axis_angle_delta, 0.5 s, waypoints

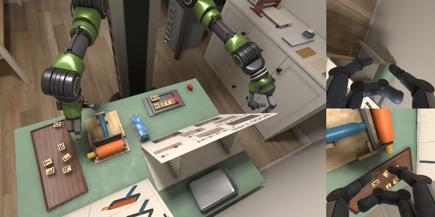R 395 -385 102, 41 -19 -89, 88 -17 45, 7, tips 0 -24 145, 12 21 147, -12 -22 98. L 570 301 146, 48 9 -87, 82 30 48, 8, tips 0 24 146, 12 -23 147, -12 21 97. Base. Camera 726 -272 719, -44 30 -85, 40 91 12

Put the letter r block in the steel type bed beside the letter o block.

right position: -0.5 -8.3 -3.9; rotation: -0.11 0.99 -0.06 20.6; gripper: 0.7; thumb: 0.0 0.0 0.0; index: 0.0 0.0 0.0; middle: 0.0 0.0 0.0
left position: 0.0 -0.1 0.0; gripper: 0.8; thumb: 0.0 0.0 0.0; index: 0.0 0.0 0.0; middle: 0.0 0.0 0.0
base: 0.0 0.0 0.0
